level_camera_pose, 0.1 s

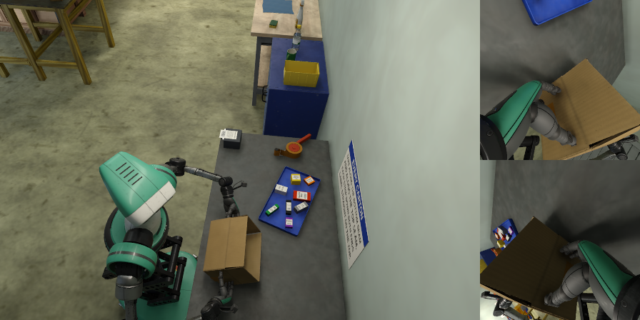R -17 1524 583, 3 4 100, 41 91 -5, 96, tips 14 -9 123, 21 104 125, 4 108 125, -12 105 122, -28 103 103. L 9 1526 873, -8 4 -100, -42 -91 0, 96, tips 15 11 123, 24 -102 125, 7 -105 126, -10 -40 66, -21 -39 60. Base. Camera 2457, 2 76 65, 100 -3 0
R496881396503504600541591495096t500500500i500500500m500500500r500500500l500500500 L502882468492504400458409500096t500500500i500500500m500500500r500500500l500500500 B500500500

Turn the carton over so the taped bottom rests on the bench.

R494880397502506600556582494085t502503501m500494501 L501881467489506401443418501096t501501500i500499500m500501501
